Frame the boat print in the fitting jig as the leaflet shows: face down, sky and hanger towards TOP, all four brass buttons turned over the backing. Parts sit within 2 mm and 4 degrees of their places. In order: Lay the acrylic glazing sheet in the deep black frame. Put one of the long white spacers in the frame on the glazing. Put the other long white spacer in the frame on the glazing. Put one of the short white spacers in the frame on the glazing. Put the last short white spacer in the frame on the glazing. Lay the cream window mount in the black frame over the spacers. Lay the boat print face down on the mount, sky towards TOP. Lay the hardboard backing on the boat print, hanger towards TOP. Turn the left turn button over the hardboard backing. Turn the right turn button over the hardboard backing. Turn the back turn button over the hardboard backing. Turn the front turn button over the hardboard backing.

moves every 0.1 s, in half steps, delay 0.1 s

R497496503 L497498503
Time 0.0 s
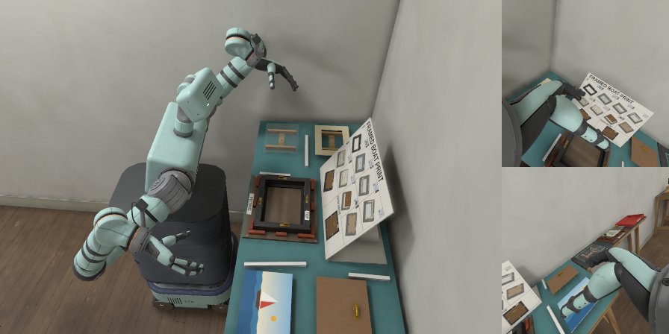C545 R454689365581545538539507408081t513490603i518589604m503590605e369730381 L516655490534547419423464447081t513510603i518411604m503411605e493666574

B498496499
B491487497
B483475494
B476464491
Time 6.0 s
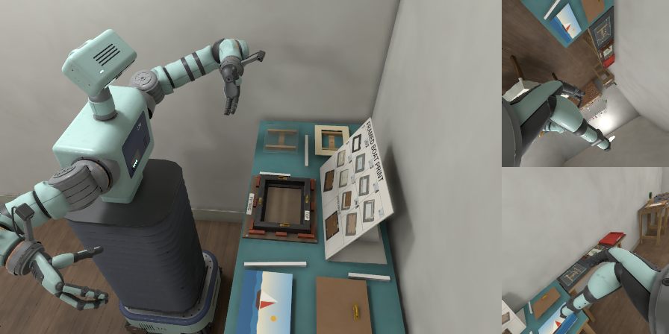C545 R421650329583545534534507406081t513490603i518589604m503590605e316670354 L483619434510443418524422558081t513510603i518411604m503410605e466652547

L623510592413486640500
L643552609417480642500
L645596624419474640500
L635642631425468638500
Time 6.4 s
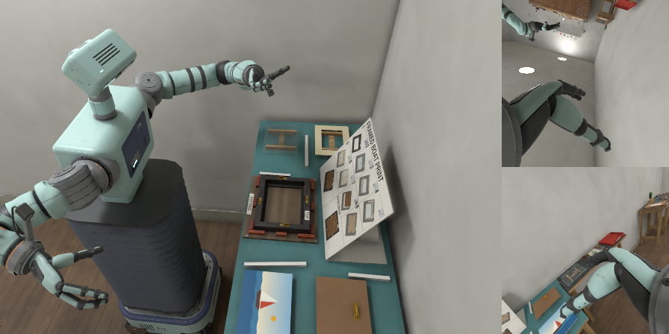C545 R421650329583545534534507406081t513490603i518589604m503590605e316670354 L513626456581455463549518585081t513510603i518411604m503410605e465676553

L609678629430466632500
L570700621437462625500
L534708612448460615500
L500700600456462604500
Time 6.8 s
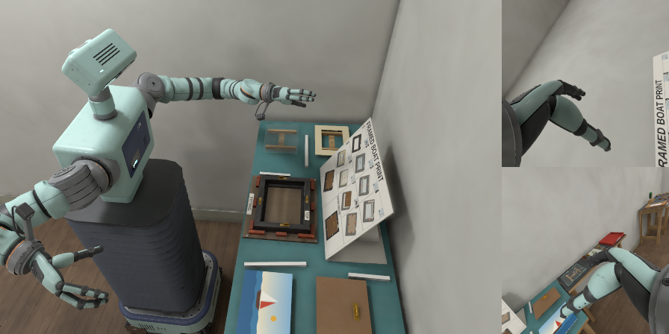C545 R421650330583545533534507406081t513490603i518589604m503590605e316670354 L535669483593536491477574563081t513510603i518411604m503410605e456697560

L473684587466464591500
L455660572475466580500e452550513
L448630559481472569500e459542509
L450602546487478555500e465530509
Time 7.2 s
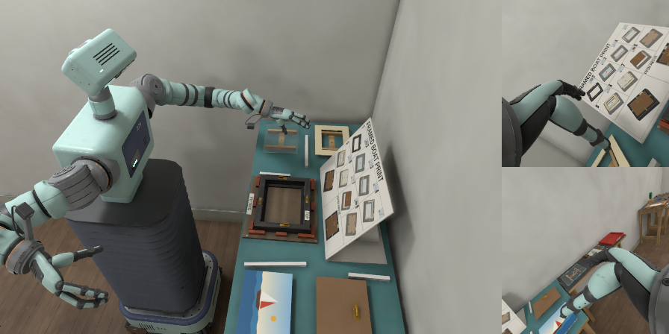C545 R421650330583545533534507406081t513490603i518589604m503590605e316670354 L528710501553585495421552533081t513510603i518411604m503410605e444710565

L457572533492482541500e473520507
L469544522495488527500
L483520511497494514500
L493506504
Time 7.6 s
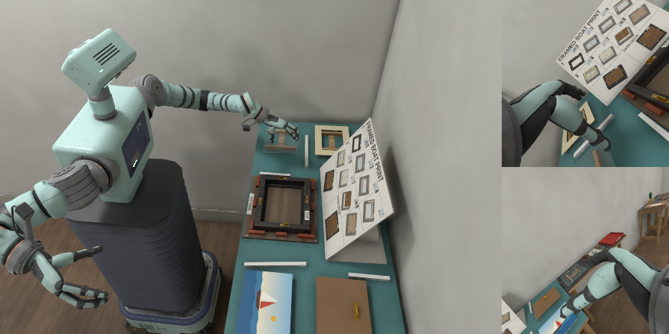C545 R421650330583545533534507406081t513490603i518589604m503590605e316670354 L519725508529595494407530521081t513510603i518411604m503410605e437715566

hold
hold
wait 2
L499494501
hold
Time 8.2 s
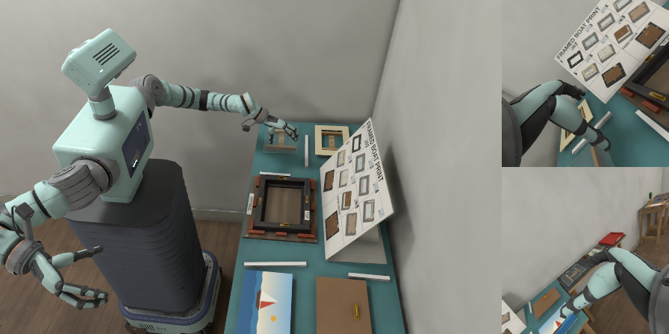C545 R421650330583545533534507406081t513490603i518589604m503590605e316670354 L518725508528596494406529520081t513510603i518411604m503410605e437716567

L499494501
hold
hold
L494502511500500497500t500499500i500501500m500502500
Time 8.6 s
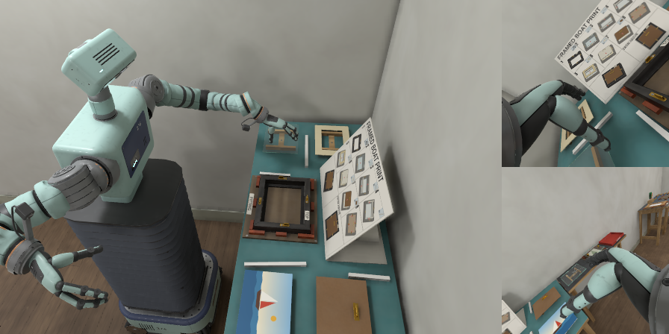C545 R421650330583545533534507406081t513490603i518589604m503590605e316670354 L518724508529596494406529520081t513510603i518411604m503410605e437715567

L486508522499498493500t500493501i500507501m500507500
L478514535497498489500t500489501i500512501m500512500
L474518545497498486500t500486501i500514501m500512500
L472520549499498484500t500487500i500512500m500512500
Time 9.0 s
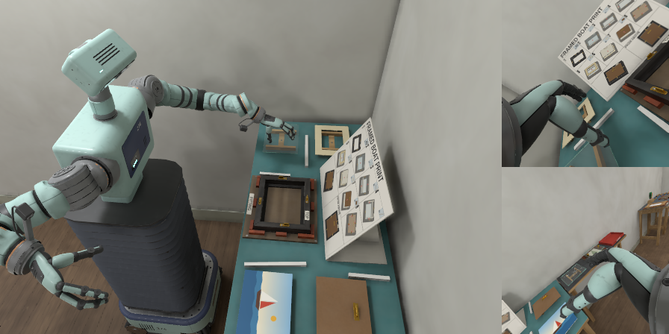C545 R421650330583545533534507406081t513490603i518589604m503590605e316670354 L516727512533594493408534519075t513504604i518418605m503417605e431717570

L471522551499496484500t500488500i500511500m500512500
L471522551497496483500t500488500i500511500m500512500
L472522549497498483500t500487500i500512500m500512500
L474522548499498484500t500495500i500502500m500501500
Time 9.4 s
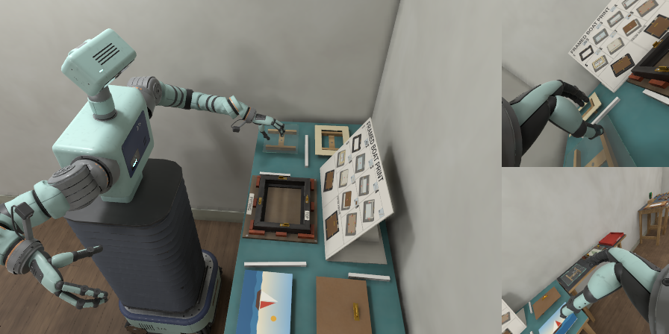C545 R420650330583544533534507406081t513490603i518589604m503590605e316670354 L510732523545589492412545516045t513490605i518432606m503432605e415720576

L474522548497496486500t501483497i500510498m500505499
L472522549496496484500t500499500i500503500m500504500
L472522549497496483500t500495499i500506499m500503499
L474524548499496484500t501483494i499513496m500508498
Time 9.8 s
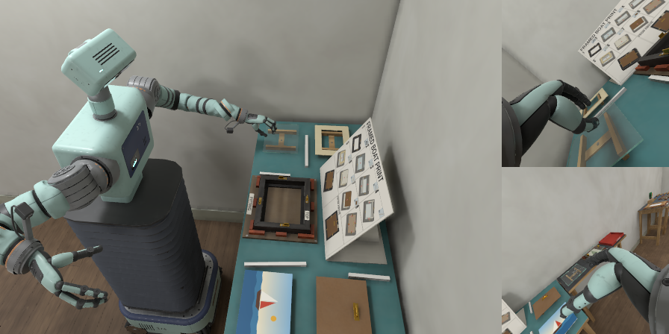C545 R420650330583544533534507406081t513490603i518589604m503590605e316670354 L505737534555583491418556513024t513476604i518442605m504438605e398721578

L474524548499498484500t500499500i500502500m500501500
L474524548496498484500t500505501i500496501m500501501
L475522546496496484500t499512503
L481516535499496487500
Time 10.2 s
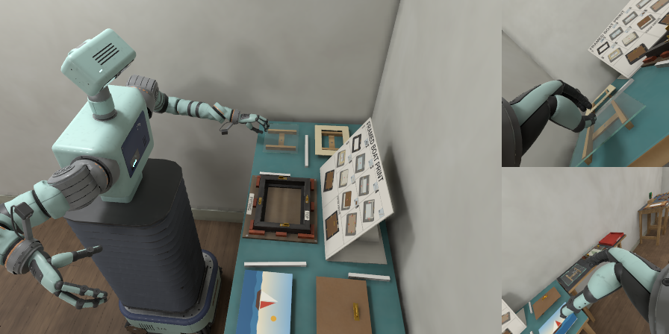C545 R420650330583544533534507406081t513490603i518589604m503590605e316670354 L499742544565575491425566511017t513473603i517446604m503442605e384724576

L488510522499498493500
L496504513
L500502506500500497500
L500500503
